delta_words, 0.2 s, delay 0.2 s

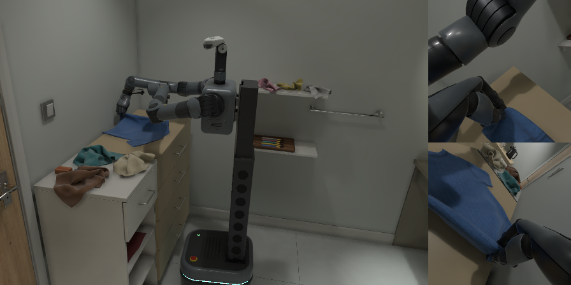R -571 712 2139, -21 97 15, -20 11 -97, 0, tips 17 38 125, 24 53 125, 6 53 127, -13 48 121. L -301 674 2138, 2 99 15, -18 15 -97, 0, tips 15 -40 124, 24 -50 125, 6 -52 125, -13 -48 121. Base. Camera 1735, 2 38 92, 100 -5 0

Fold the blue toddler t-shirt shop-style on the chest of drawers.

R right 5 down 20 away 27 tipaway 2t503527490i499486494m500489495r500500500 L right 5 down 24 away 29 tipaway 1t508461478i498523488m500512493r500500500 B500500500
